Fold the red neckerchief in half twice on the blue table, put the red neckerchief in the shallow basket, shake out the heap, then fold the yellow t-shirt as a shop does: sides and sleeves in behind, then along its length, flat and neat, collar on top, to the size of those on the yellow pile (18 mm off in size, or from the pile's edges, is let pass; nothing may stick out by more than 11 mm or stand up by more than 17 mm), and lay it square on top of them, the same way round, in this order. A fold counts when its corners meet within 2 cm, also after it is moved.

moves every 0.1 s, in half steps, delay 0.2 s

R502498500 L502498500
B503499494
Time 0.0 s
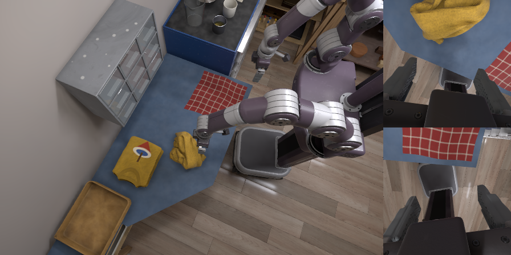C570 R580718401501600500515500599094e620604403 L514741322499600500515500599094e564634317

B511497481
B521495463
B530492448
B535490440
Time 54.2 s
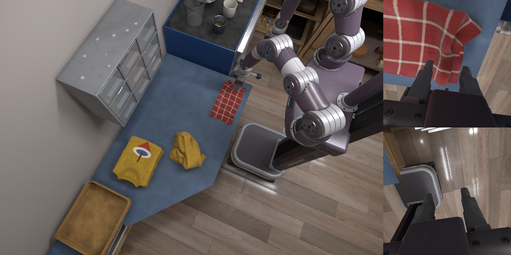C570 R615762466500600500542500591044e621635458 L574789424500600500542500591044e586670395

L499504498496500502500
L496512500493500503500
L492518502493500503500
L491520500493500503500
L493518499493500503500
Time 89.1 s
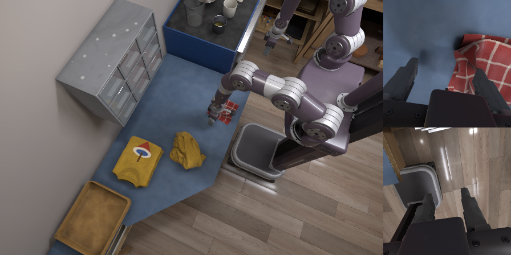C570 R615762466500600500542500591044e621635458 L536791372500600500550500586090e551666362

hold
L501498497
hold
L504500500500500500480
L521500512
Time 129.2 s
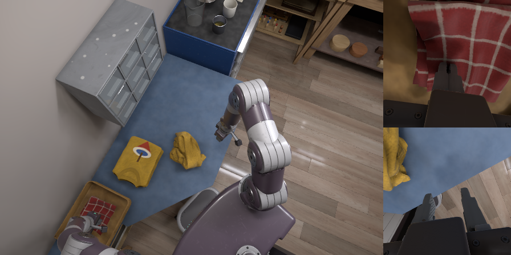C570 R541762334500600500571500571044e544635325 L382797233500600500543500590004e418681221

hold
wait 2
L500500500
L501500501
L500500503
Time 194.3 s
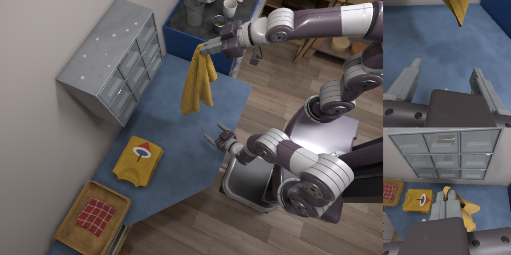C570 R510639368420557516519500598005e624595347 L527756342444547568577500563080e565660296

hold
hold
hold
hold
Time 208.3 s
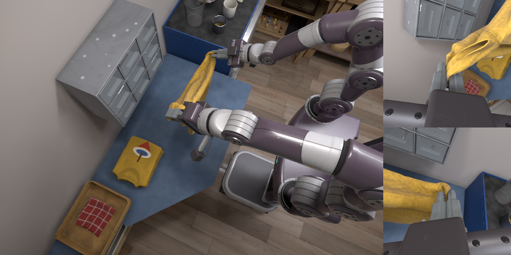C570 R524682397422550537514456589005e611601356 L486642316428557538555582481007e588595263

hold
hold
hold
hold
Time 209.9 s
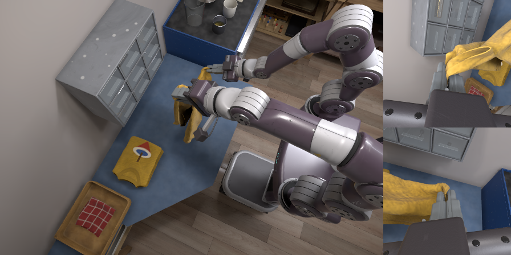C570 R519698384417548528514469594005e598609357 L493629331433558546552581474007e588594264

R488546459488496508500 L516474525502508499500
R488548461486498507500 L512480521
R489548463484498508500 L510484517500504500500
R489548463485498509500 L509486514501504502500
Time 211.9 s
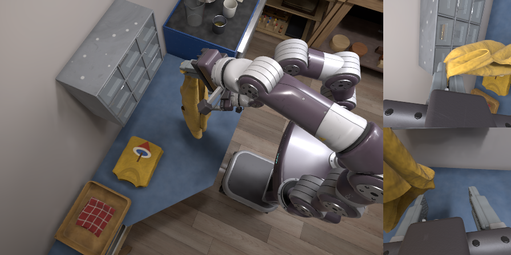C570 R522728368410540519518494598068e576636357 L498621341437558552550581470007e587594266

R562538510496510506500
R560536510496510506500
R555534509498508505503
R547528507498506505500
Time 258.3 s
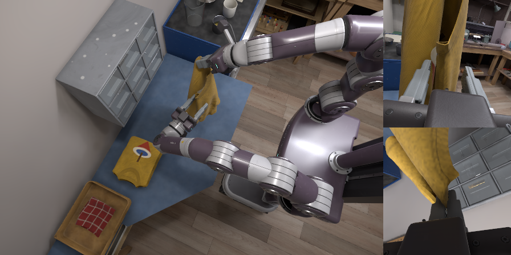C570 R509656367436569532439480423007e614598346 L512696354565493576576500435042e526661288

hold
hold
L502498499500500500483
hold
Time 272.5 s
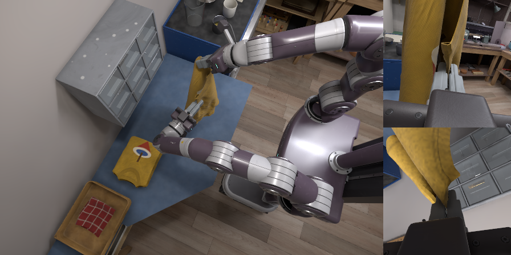C570 R509656367436570532439480423007e614598346 L512696354565493576576500435006e526661288

R504498500493504503500 L503496496504494505500
R505498502487506506500 L501496493510488506500
R507498501483508506500 L499494489511482508500
R507500501479510508500 L498492490509480509500
R508502503477510508500 L498492490510478511500
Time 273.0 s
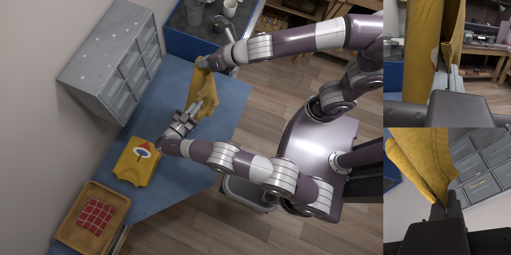C570 R509656368435570528437470429007e614598346 L511696353557491582582508444006e527658286

R508502503477512507500 L499494489509476514500
R508502503475512507500 L499492487508474516500
R508504503475512507500 L496490486506474517500
R510504502474514506500 L496490486502474519500
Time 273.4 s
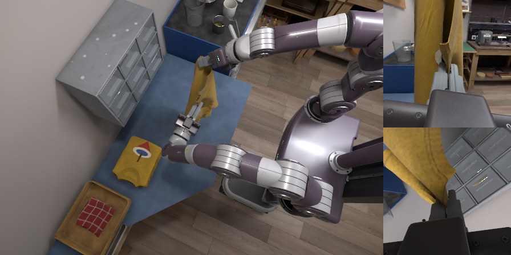C570 R510657368433571522433456440007e616598347 L510694351544490589589518458006e530651282

R511504504474516506500 L496492486500472520500
R508504503477516507500 L498492486499470521500
R508504503478514506500 L498490486494472520500
R510506502480514505500 L496490486492472521500
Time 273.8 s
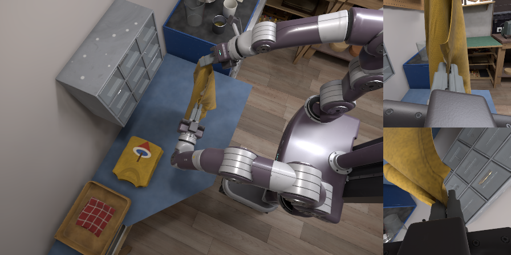C570 R512658369432572516429442459007e617597348 L509693347522495597592534481006e535642278

R510506502482516504500 L496490486491472522500
R510506502484516503500 L496490486488474521500
R510508502485516505500 L498490486485476520500
R509510500486516507500 L499490487484478518500
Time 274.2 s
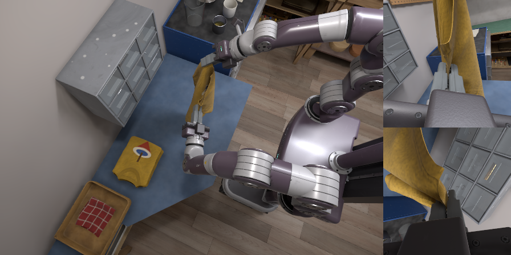C570 R513660370432572514427436474007e618597348 L508691345504504600589546495006e543633275

R509512500486516507500 L497490488485478516500
R509514500486516507500 L497490488484478514500
R512516501486516507500 L497490488483478515500
R512516501485516509500 L498488486481480516500
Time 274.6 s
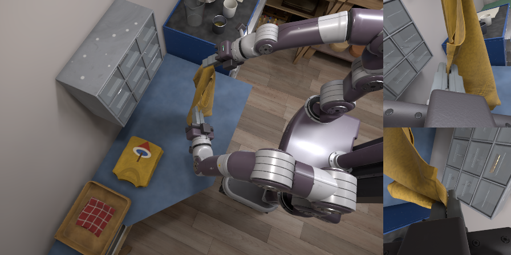C570 R514663370430570514428431490007e618597348 L506689342486514598582556504006e552624273

R511518499485516509500 L498488486480480514500
R511518499485516511500 L498488486479478512500
R511518499487516510500 L497488484477478513500
R513520500487514510500 L497488484476480514500
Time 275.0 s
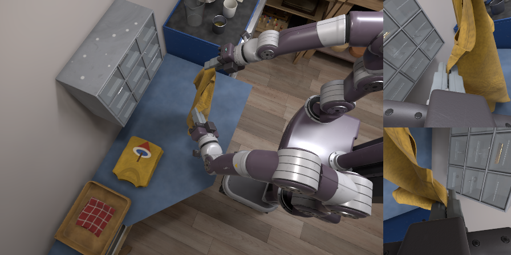C570 R516667370427567515433426507007e619598348 L505687339468526591575566507006e562617271

R513522499487514510500e502504499 L498488486475480512500e541466498
R511520499485514511500e500502500 L498488486475480512500e537464498
R511520499487512510500e498502501 L495486485475482512500e535470499
R511520499489510510500 L495488485476484509500e534474497
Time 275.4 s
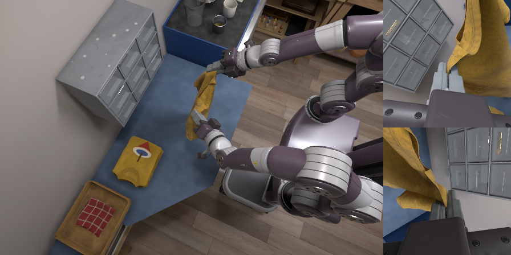C570 R518672370424563517441423522007e620598348 L504685336452538579567574505006e572610270

R511518499489510510500e498504501 L498490486476484509500e530480497
R508518498489510510500e500504500 L499488487477484508500e526482499
R508516498489508510500e498506501 L499488487478486506500e522484499
R508514498491506509500e498506501 L499490489480488505500e517488499
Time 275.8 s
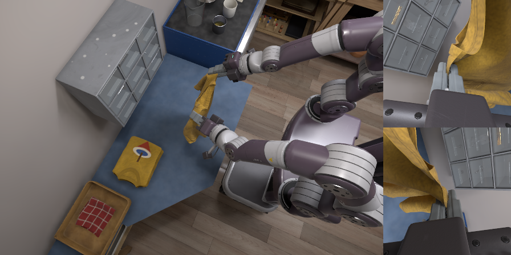C570 R520676371421559518449421533007e619599348 L503683332440547565562579499006e578605270

R508514498493506508500e498506501 L499492489485490505500e513490500
R506512499494506507500 L498492492488492503500e509492500
R506508499495504504500 L499494494490494502500
L500496496494496501500
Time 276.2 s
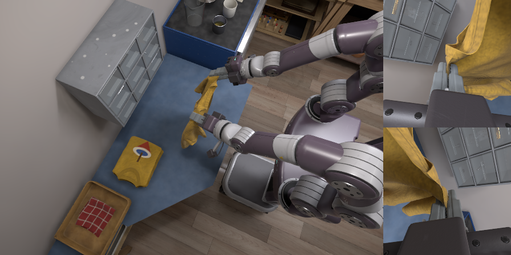C570 R521680371419555518455420540007e618601349 L503681330434553554560580494006e581603270

R502500499 L501496497498498501500
hold
L502498499
hold
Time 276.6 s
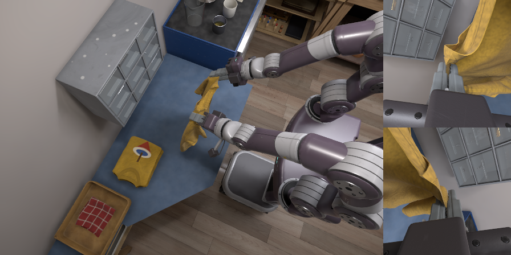C570 R521681371418555518456420542007e618601349 L503681330433554551559580493006e582603270

hold
hold
hold
hold
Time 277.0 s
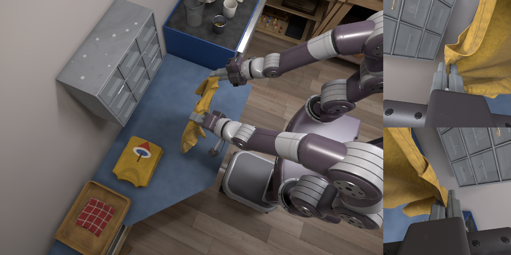C570 R521681371418555518456420541007e618601349 L503681330433554551559580493006e582603270

hold
hold
hold
hold
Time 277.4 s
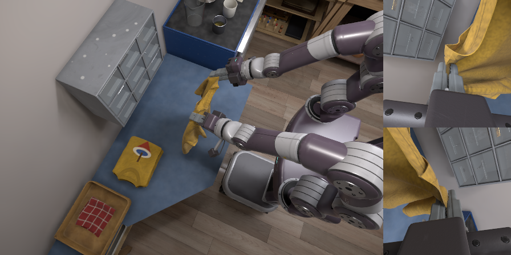C570 R521680371418555518456420541007e618601349 L503681330433554551559580493006e582603270

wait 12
R502498499501500502500
hold
hold
hold
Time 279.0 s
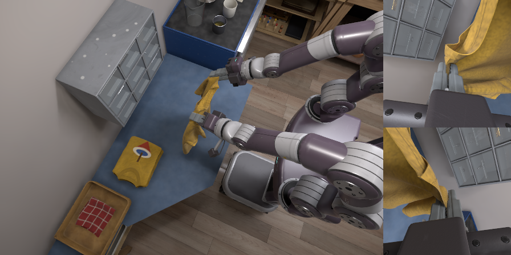C570 R521680371418554518456420541007e618601349 L503681330433554551559580493006e582603270

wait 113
B498498500
B491491500
B479481500
B469472500
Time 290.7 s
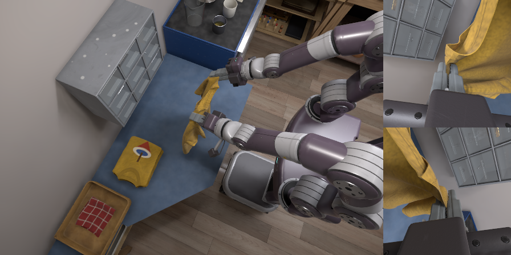C570 R522681371418555519456420541007e620601350 L503681330433554551560580493006e584603270

B462466500
B460464500
B464467500
B471473500
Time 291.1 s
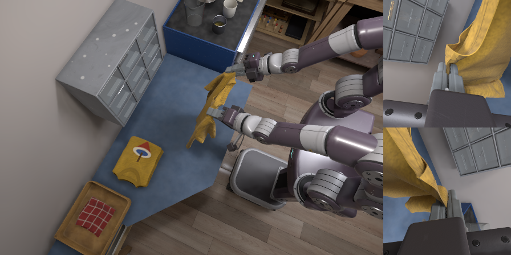C570 R544680377418554518457420541007e640601355 L525680337433553551559581493006e604603276

B483484500
B494494500
hold
R491502495
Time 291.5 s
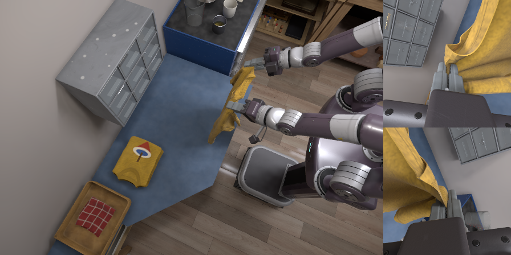C570 R556680381418554518457420541007e650601359 L537680341433554551559581493006e614603280

hold
hold
hold
hold
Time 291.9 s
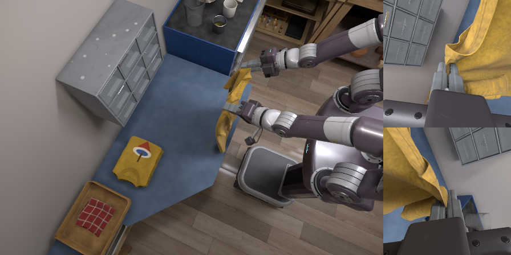C570 R553681381418554518456420541007e650601359 L534681340433554551559580493006e614603280

hold
hold
hold
hold
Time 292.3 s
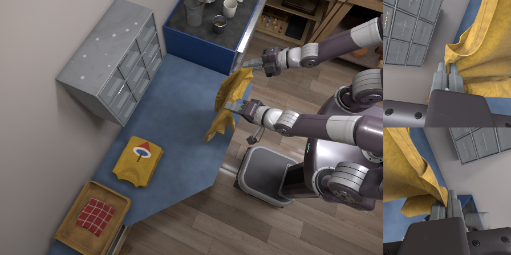C570 R554681381418554518456420541007e650601359 L535681340433554551559580493006e614603280

hold
hold
hold
hold
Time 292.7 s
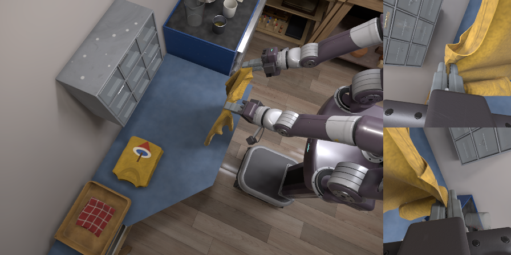C570 R554681381418554518456420541007e650601359 L535681340433554551559580493006e614603280

hold
hold
hold
hold
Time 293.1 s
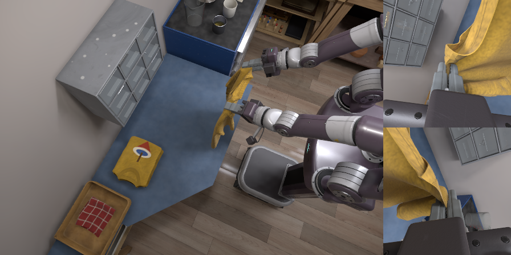C570 R554681381418554518456420541007e650601359 L535681340433554551559580493006e614603280

hold
hold
hold
hold
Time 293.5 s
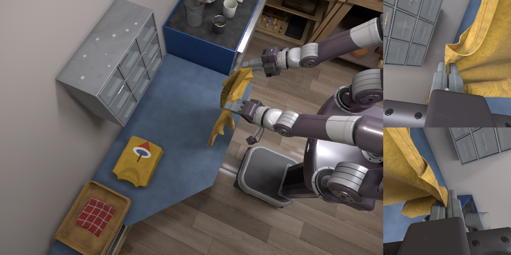C570 R554681381418554518456420541007e650601359 L535681340433554551559580493006e614603280

hold
hold
hold
hold
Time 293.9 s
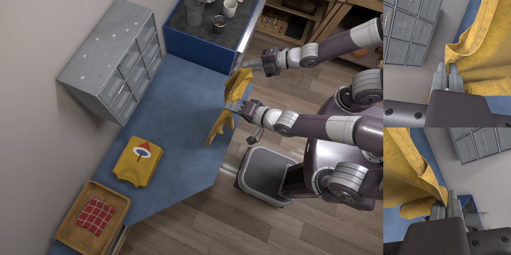C570 R554681381418554518456420541007e650601359 L535681340433554551559580493006e614603280

hold
hold
hold
hold
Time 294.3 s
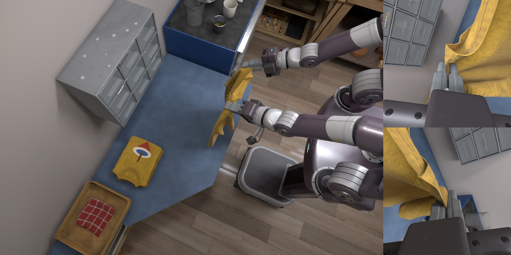C570 R554681381418554518456420541007e650601359 L535681340433554551559580493006e614603280

hold
hold
hold
hold
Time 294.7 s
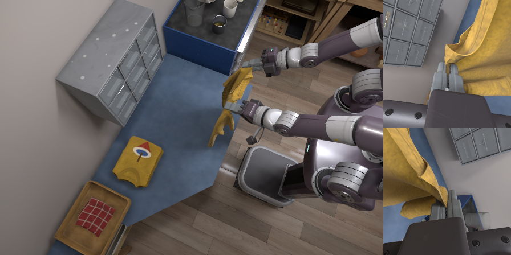C570 R554681381418554518456420541007e650601359 L535681340433554551559580493006e614603280

hold
hold
hold
hold
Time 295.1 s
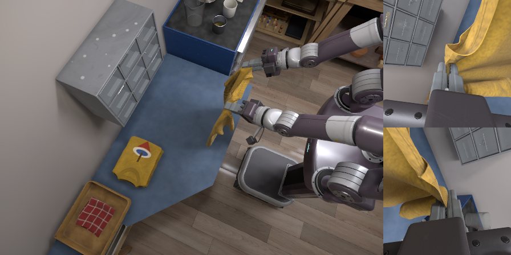C570 R554681381418554518456420541007e650601359 L535681340433554551559580493006e614603280

hold
hold
hold
hold
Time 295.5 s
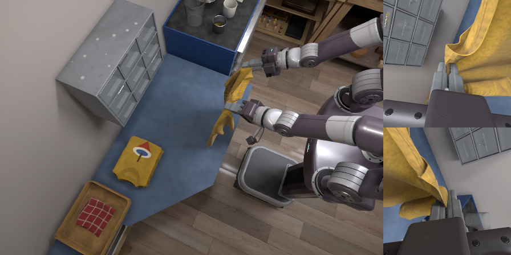C570 R554681381418554518456420541007e650601359 L535681340433554551559580493006e614603280

hold
hold
hold
hold
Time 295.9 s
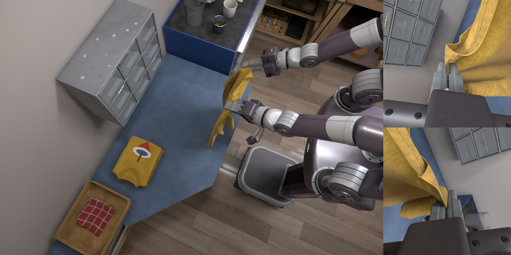C570 R554681381418554518456420541007e650601359 L535681340433554551559580493006e614603280

hold
hold
hold
hold
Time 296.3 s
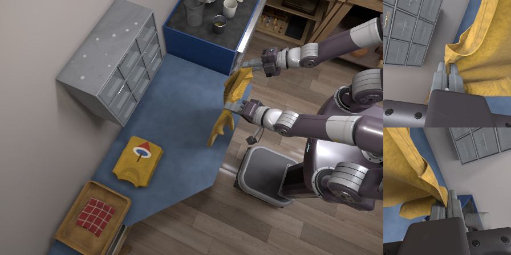C570 R554681381418554518456420541007e650601359 L535681340433554551559580493006e614603280

hold
hold
hold
hold
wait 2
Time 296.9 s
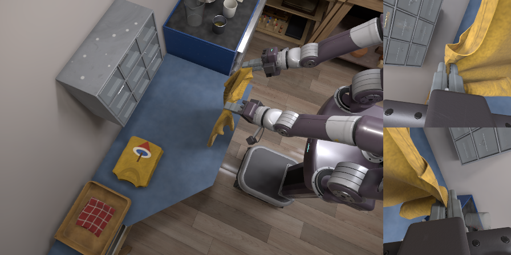C570 R554681381418554518456420541007e650601359 L535681340433554551559580493006e614603280

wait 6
R514498493497500499500 L514498493501500497500
R529500486495502498500e512498497 L529500486502498495500e514486491
R538498482495502498500 L537500480502498495500
R542500482495502498500 L541502479501498493500
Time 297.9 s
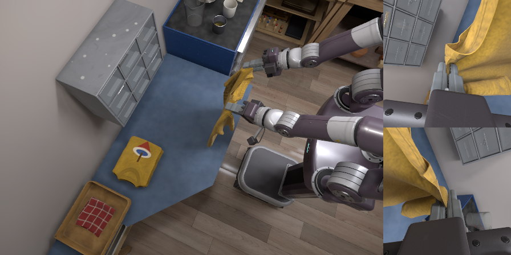C570 R556681380419555518456421543007e652600358 L537681339434555551561579494006e616602279

R544504481492502497500 L543504478502498490500
R543504480491502495500 L543504478502498490500
R543504480493502494500 L543504480500498491500
R543506480492502493500 L543504480499498489500
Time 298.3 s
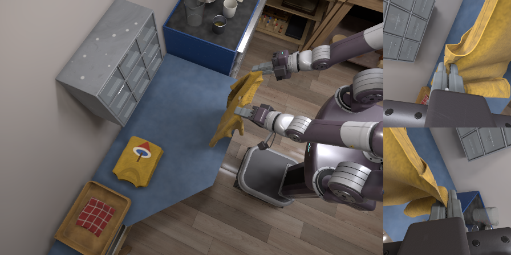C570 R566681376420558516455425548007e660599357 L546682334436558551565576496006e621600274

R542506480492502493500 L542506480499498489500
R538508482492502493500 L539508479499498489500
R534508484492502493500 L534508482499498489500
R529510486494500492500 L529508486498500490500
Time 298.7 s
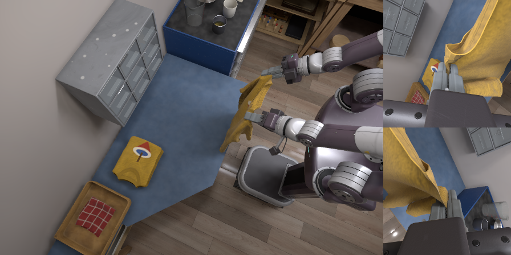C570 R575683372423563514452430552007e666597355 L555683330440562550571570497006e626597271

R524510489496500491500 L524510489496500491500
R516512492496500491500 L516512492496500491500
R511516495498500490500 L511516495494500492500
R507522497498500490500 L507520497494500492500
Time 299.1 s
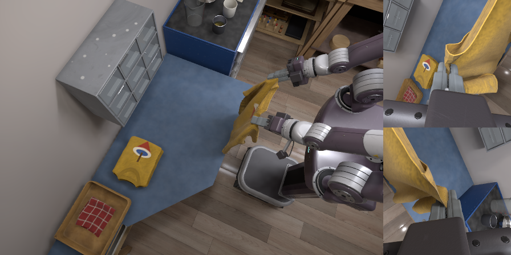C570 R580685369427568512448435555007e669596355 L560686327444568548576565496006e628596269

R505532496498500490500 L505530497494500492500
R505540497498500490500 L505540497493500490500
R505548497497500488500 L505548497491500491500
R504554498497500488500 L505556497491500491500
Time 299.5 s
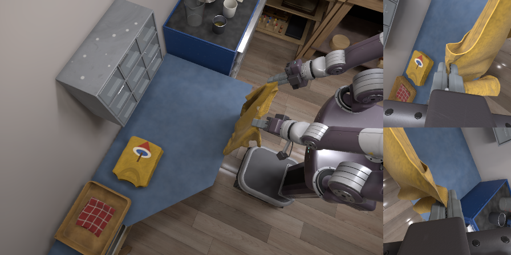C570 R582692369433573511443440556007e664596356 L562692327449573545580560493006e624596272

R504562498499500487500 L505562497493500490500
R505568497498500486500 L505568497493500490500
R505572496498500486500 L504570498490500489500
R503574496498500486500 L504572498490500489500
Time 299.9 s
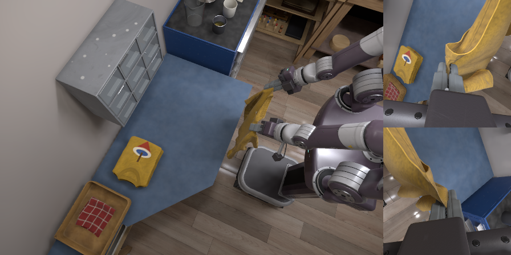C570 R583706368440580510438447557007e651599358 L563706326455580540584553490006e614600281

R504576498498500486500 L504574498490500489500
R505574497496500486500 L505574497491500491500
R505574497496500486500 L505574497490500489500
R504572498498498486500 L504572498490500489500
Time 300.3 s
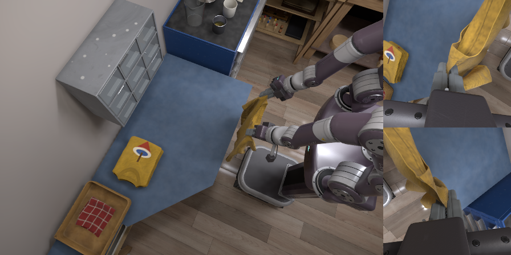C570 R583723368450586508433455558007e634607360 L563723326461586534588545486006e602607292

R504568498498500486500 L503570496490500489500
R504566498498500486500 L503566496490500489500
R504564498498500486500 L504564498490500489500
R504564498498500486500 L504564498490500489500
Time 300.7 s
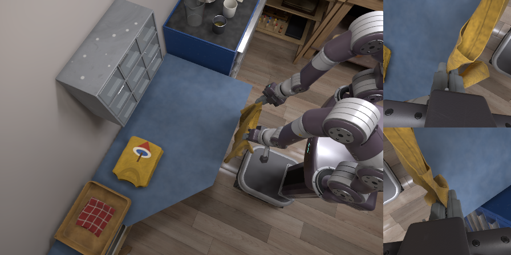C570 R583740368461592506427465559007e621618363 L563740326470592526592535482006e592618301

R504566498497500484500 L504566498490500489500
R502568499497500484500 L502568499490500487500
R502570499498500481500 L502570499487500486500
R502572499498500481500 L502570499487500486500
